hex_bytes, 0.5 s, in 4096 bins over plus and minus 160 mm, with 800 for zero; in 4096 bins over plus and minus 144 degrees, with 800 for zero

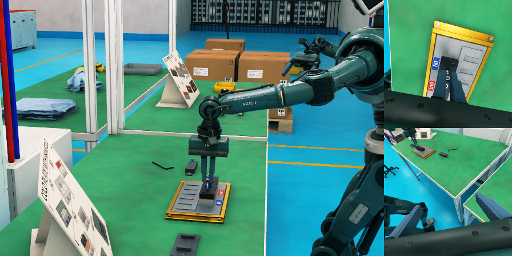R 459 356 2249, -56 57 -60, -73 0 69, 110. L 54 529 1421, -1 100 1, -99 -1 14, 9. Base. Camera 626, 0 26 97, 100 -2 0

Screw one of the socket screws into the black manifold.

8008008008008008000008057FF89C800800800FFF800800800
